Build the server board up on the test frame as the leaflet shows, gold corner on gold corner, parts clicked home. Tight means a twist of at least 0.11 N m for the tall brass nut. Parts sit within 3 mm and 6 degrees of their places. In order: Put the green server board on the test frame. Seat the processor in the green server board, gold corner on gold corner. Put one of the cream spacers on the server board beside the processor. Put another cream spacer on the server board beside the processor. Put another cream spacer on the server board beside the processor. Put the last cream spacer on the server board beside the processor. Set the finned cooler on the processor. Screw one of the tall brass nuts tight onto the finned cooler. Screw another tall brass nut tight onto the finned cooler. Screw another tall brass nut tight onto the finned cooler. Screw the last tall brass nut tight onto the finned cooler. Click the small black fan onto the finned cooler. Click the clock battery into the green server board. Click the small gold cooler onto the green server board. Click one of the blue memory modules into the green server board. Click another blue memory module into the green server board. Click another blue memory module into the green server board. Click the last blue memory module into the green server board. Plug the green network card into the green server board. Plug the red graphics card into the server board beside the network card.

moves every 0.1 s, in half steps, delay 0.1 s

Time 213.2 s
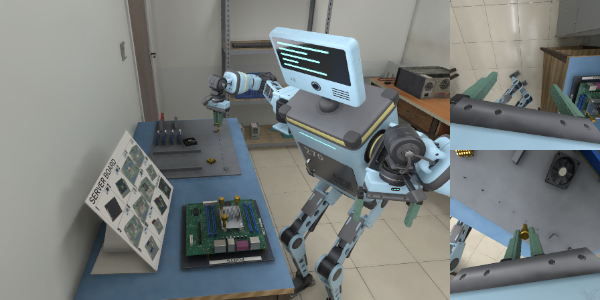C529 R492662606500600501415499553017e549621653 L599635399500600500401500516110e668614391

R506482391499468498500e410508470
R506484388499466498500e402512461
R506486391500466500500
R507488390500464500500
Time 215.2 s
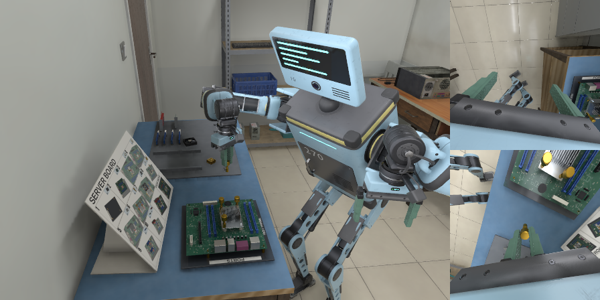C529 R503652496500600502431501428017e487614568 L599635399500600500401500516110e668614391

R520500392497466500500
R521504391500466500500
R521506391498468501500
R523510392497472500500
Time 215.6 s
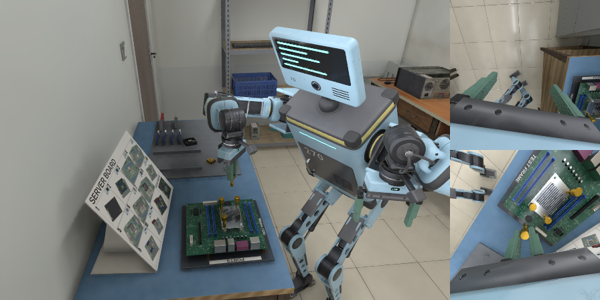C529 R507652472500600501452501412017e492613544 L599635399500600500401500516110e668614391

R521518397497476500500
R521526402500478500500
R517536422498484501500
R511542448498492501500
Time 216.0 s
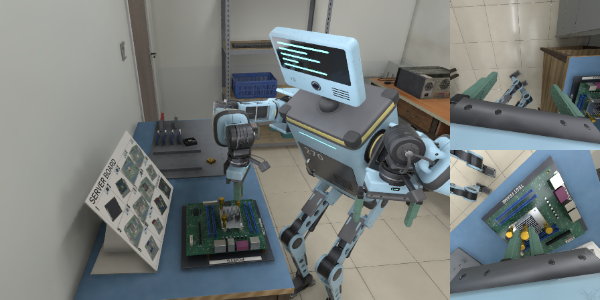C529 R513657447500600502472501404017e506615520 L599635399500600500401500516110e668614391

R503538476498496501500
R500530494
R498516501
R498504501
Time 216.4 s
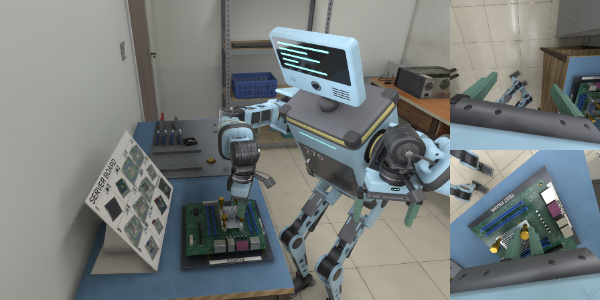C529 R514664442499600501475500403017e507619517 L599635399500600500401500516110e668614391

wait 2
R500500500
R500504500500502497500
R499506498
R499508498
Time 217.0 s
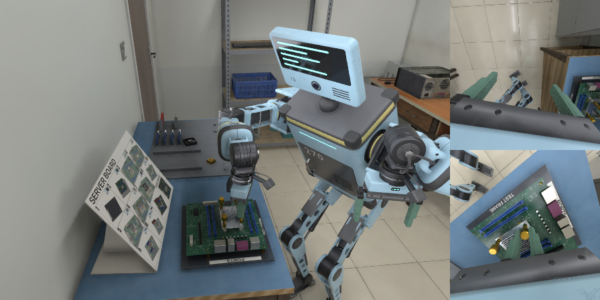C529 R513665442500600501474501403017e507619517 L599635399500600500401500516110e668614391

R500508500
R500508500
R500510500
R500508500
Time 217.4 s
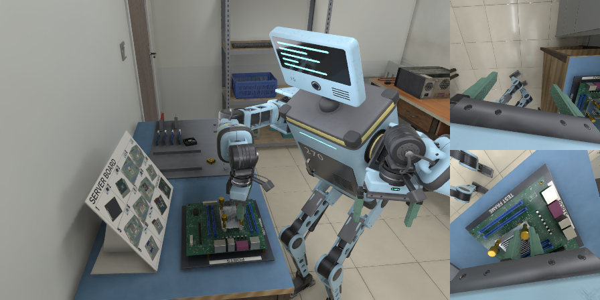C529 R513666442500600501474501404017e507620517 L599635399500600500401500516110e668614391

R500506500
hold
hold
R502502499500536500500
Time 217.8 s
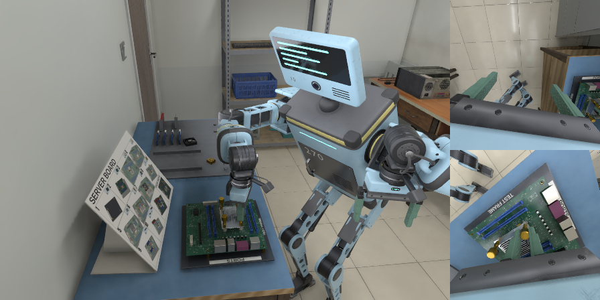C529 R513667442500600501474501404017e507620517 L599635399500600500401500516110e668614391

R502502499500572500500
R502502499500594500500
R502502499501606502500
R502502499501610502500
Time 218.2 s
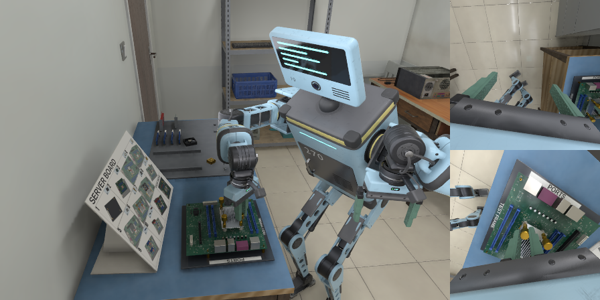C529 R513667442501600500420501440017e507620517 L599635399500600500401500516110e668614391

R502502499501610502500
R500502500500612500500e500488500
R500502500501612502500
R500502500501610502500
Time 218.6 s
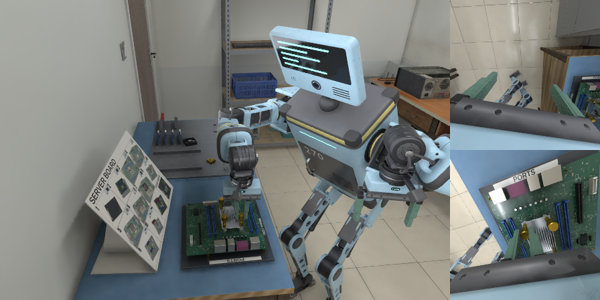C529 R513667442501600500402500519017e507618518 L599635399500600500401500516110e669613391

R500502497501610502500
R499502498501610502500
R499502498501610502500
R500502500501610502500
